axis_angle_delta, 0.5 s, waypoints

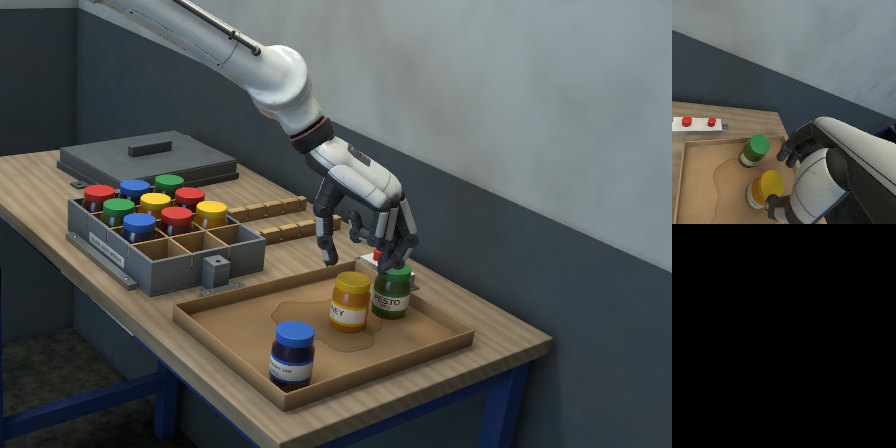R 721 -258 120, 3 -1 -100, 83 -55 3, 58, tips 21 27 176, 34 106 178, 9 107 177, -14 57 94, -30 55 84. Base. Camera 9 -1335 690, 49 79 -38, 87 -48 12

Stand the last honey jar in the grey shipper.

position: -0.2 0.1 -3.4; rotation: -0.56 0.80 -0.20 0.5; gripper: 5.9; thumb: 0.0 0.0 0.0; ring: 0.0 0.0 0.0; little: 0.0 0.0 -0.1
base: 0.0 0.0 0.0
